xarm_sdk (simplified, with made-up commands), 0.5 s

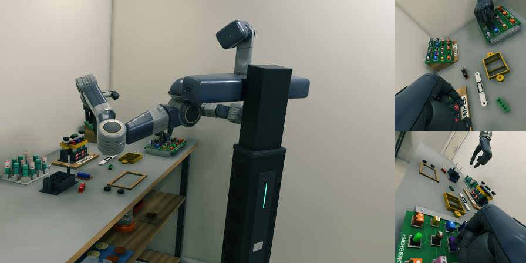R 543 24 46, -17 34 -92, -23 90 38, 0, tips 21 44 80, 17 49 125, 6 44 75, -10 40 66, -22 38 60. L 405 410 169, 0 0 -100, -82 58 0, 11, tips 15 -28 124, 15 -65 125, 6 -43 74, -10 -40 66, -21 -39 59. Base. Camera -1182 1041 650, 79 -56 -26, -56 -82 9
right.set_servo_cartesian([542.7, 24.4, 46.3, 157.8, -4.1, -164.0])
right.set_gripper_position(0)
right.move_thumb(20.9, 44.5, 80.2)
right.move_index(17.0, 49.0, 124.7)
right.move_middle(6.1, 43.5, 74.6)
right.move_ring(-9.9, 39.9, 66.4)
right.move_little(-21.8, 38.5, 60.0)
left.set_servo_cartesian([404.9, 410.1, 168.7, 179.9, -0.2, -125.3])
left.set_gripper_position(95)
left.move_thumb(15.4, -28.5, 124.0)
left.move_index(15.1, -65.3, 125.4)
left.move_middle(5.9, -43.1, 73.6)
left.move_ring(-9.7, -39.9, 66.0)
left.move_little(-21.2, -39.0, 59.2)
base.move(0.0, 0.0, 0.0)

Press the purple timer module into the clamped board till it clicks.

right.set_servo_cartesian([543.0, 22.6, 27.7, 159.2, -4.4, -164.2])
right.move_thumb(20.9, 44.6, 80.3)
right.move_index(16.1, 50.2, 125.0)
right.move_middle(5.7, 43.2, 74.1)
right.move_ring(-10.4, 40.3, 66.4)
right.move_little(-21.7, 38.5, 59.9)
left.set_servo_cartesian([406.6, 410.5, 168.2, 179.8, -0.3, -125.3])
left.set_gripper_position(89)
left.move_thumb(15.5, -28.5, 124.0)
left.move_index(15.6, -64.8, 125.3)
left.move_middle(5.7, -43.3, 73.8)
left.move_little(-21.3, -38.9, 58.9)
base.move(0.0, 0.1, 0.0)
